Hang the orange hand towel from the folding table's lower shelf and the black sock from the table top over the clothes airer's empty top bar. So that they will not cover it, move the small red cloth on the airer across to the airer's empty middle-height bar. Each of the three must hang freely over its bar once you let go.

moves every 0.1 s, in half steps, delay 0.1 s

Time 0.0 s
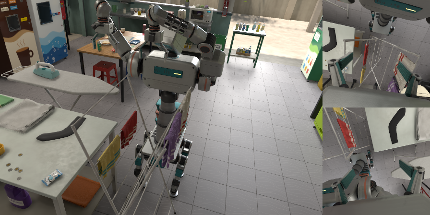C531 R420619623500600500404500528144e406591697 L499618592500600500596500472144e576586591

hold
E505490
E516467
E527443
E532432
E527444
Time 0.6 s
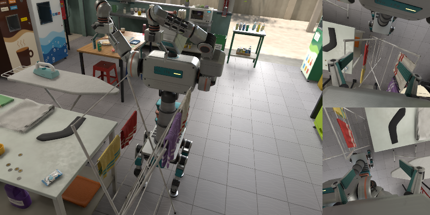C531 R420619623500600500404500528144e406591697 L499618592500600500596500472144e576586591

hold
hold
hold
hold
hold
hold
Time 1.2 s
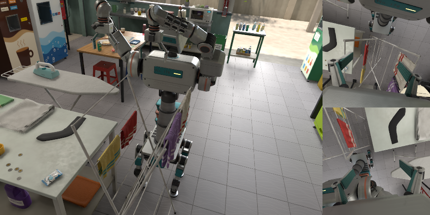C531 R420619623500600500404500528144e406591697 L499618592500600500596500472144e576586591

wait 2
L499502498500496500500
L500502496500488500500
L500504491501480502500
L499506487501472502500e509500496
L499510483502464504500e512498497
L497512479500454504500e512498497
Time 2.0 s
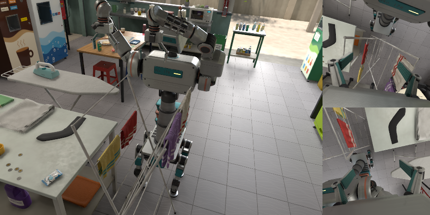C531 R420619623500600500404500528144e406591697 L499618591499600500598501482144e577586590

L498512477502448504500e515502493
L497514475503442505500e514502491
L496516473503436507500e515502491
L495516471505432506500e518502492
L495516471505430506500e517500490
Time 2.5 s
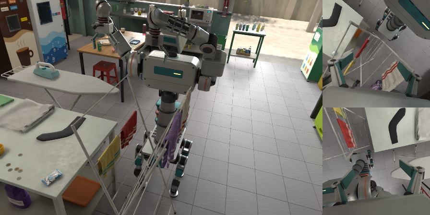C531 R420619623500600500404500528144e406591697 L498621586496600501598504520144e579586589

L495516471507428506500e517500490
L495518471508428507500e519502489
L494518474510430507500e518502492
L494516474510432507500e518502492
L495514476510436507500e516502492
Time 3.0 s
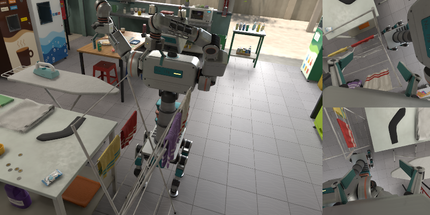C531 R420619623500600500404500528144e406591697 L497625580490600502574505567144e583587587

L497514479510442507500e516502492
L496514482509448505500e515502493
L497510484509456505500e511502495
L497508488506464504500
L498506492505474502500
